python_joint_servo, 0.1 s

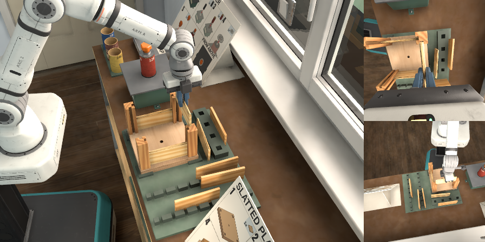R joints -1 26 97 0 56 77, 600 13 204, 1 0 -100, 97 25 1, 7. Torso joints 465. Camera 553 -933 1138, 3 68 -73, 100 -6 -2
arm.servo_j([-0.026, 0.452, 1.698, -0.005, 0.985, 1.344])
arm.gripper.move(0.007)
torso.move(0.465)

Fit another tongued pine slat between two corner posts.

arm.servo_j([-0.026, 0.488, 1.736, -0.005, 0.913, 1.345])
arm.gripper.move(0.000)
